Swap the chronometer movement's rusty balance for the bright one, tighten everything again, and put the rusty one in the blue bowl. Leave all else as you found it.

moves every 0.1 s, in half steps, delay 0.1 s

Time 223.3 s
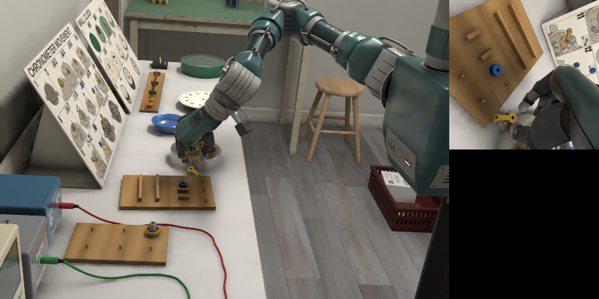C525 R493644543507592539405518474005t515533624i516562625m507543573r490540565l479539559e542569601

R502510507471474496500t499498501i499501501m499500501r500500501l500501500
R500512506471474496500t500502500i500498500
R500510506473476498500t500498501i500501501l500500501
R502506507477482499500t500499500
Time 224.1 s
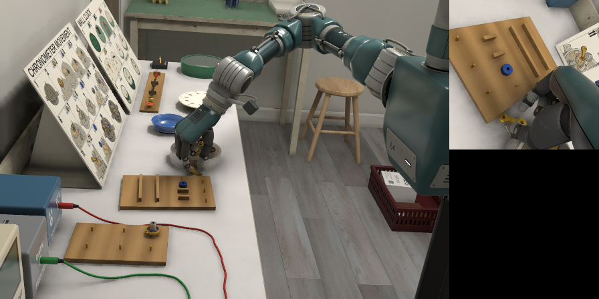C525 R493649544503599512416509446006t515532624i516562626m506543574r490540566l478539560e560579615

hold
hold
R503500500
hold
R504504498
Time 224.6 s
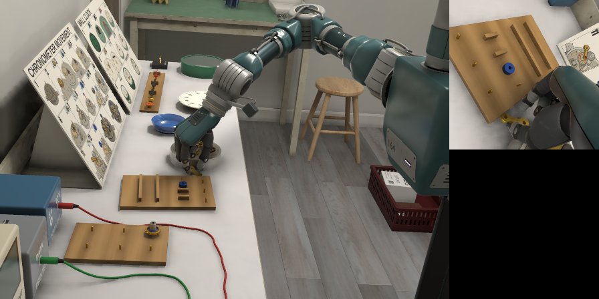C525 R493650544503599512416509447006t515532624i516562626m506543574r490540566l478539560e560579615

R504508498
R505512497
R504512498e497496497
R504510498
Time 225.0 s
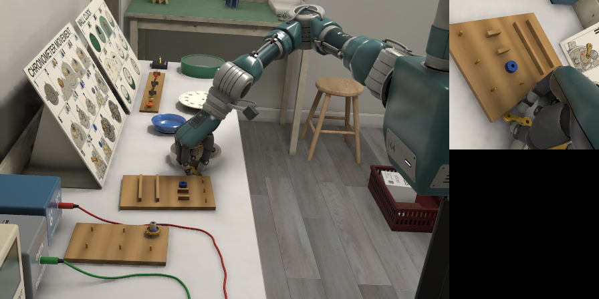C525 R493652544503599512416509447006t515532624i516562626m506543574r490540566l478539560e560579615

R501506498
R503506500
Ri499501500
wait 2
R501502498503504500500i499502500
